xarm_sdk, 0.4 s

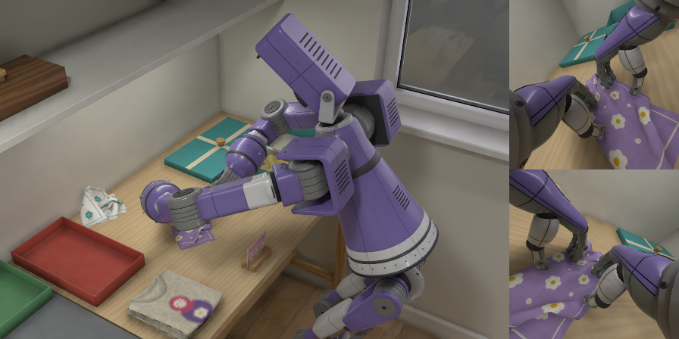R 504 35 16, 10 9 -99, 88 -46 5, 46, tips 15 16 124, 21 77 126, 4 77 125, -12 78 122. L 555 101 16, -12 -11 -99, -46 89 -4, 46, tips 15 -17 124, 21 -78 126, 4 -78 125, -12 -78 122. Base. Camera -444 1368 1281, 41 -73 -55, -87 -49 0
right.set_servo_cartesian([504.3, 35.5, 16.1, 177.3, -7.4, 62.7])
right.set_gripper_position(406)
right.move_thumb(14.6, 16.5, 123.9)
right.move_index(20.8, 77.3, 125.6)
right.move_middle(4.1, 77.3, 125.1)
right.move_ring(-12.5, 77.7, 121.7)
left.set_servo_cartesian([554.8, 101.0, 16.3, -177.5, -8.8, -153.1])
left.set_gripper_position(407)
left.move_thumb(15.3, -16.7, 124.2)
left.move_index(21.0, -77.6, 125.7)
left.move_middle(4.2, -77.6, 125.5)
left.move_ring(-12.4, -78.1, 121.7)
base.move(0.0, 0.0, 0.0)

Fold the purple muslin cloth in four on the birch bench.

right.set_servo_cartesian([504.5, 35.2, 14.1, 177.1, -7.2, 62.7])
right.set_gripper_position(317)
right.move_thumb(14.8, 21.7, 124.6)
right.move_index(20.8, 72.3, 125.6)
right.move_middle(4.1, 72.3, 125.1)
right.move_ring(-12.5, 72.7, 121.7)
left.set_servo_cartesian([554.5, 101.0, 14.4, -177.5, -8.9, -153.2])
left.set_gripper_position(318)
left.move_thumb(15.2, -21.5, 124.2)
left.move_index(21.1, -71.6, 125.7)
left.move_middle(4.2, -72.6, 125.5)
left.move_ring(-12.4, -72.0, 121.1)
